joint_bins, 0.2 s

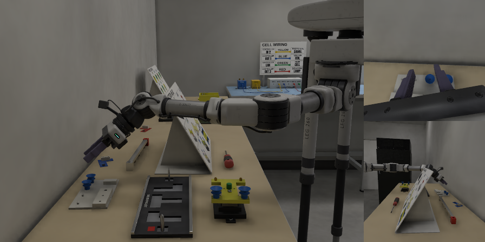R joints -8 88 89 74 130 53 -52, 937 -377 112, 70 -35 -62, -45 -89 0, 42. Torso joints 627. Base. Camera 1382 601 436, -62 -76 -21, -77 64 -2

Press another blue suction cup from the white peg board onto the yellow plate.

131 119 132 121 134 116 131 97 128 128 128 128
